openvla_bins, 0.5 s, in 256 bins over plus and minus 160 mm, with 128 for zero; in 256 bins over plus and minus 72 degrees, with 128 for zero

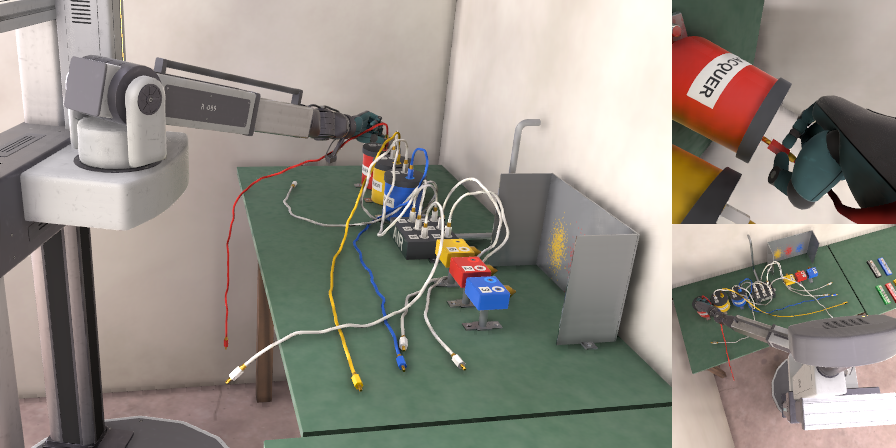R 147 -234 2100, 96 26 13, -2 -38 92, 0, tips 18 36 105, 19 57 104, 7 33 70, -7 29 64, -17 31 56. Base. Camera 1518, 5 -92 -38

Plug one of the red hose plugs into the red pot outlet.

127 130 131 128 128 128 0 128 132 126 129 125 125 128 128 128 128 128 128 128 128 128 128 128 128
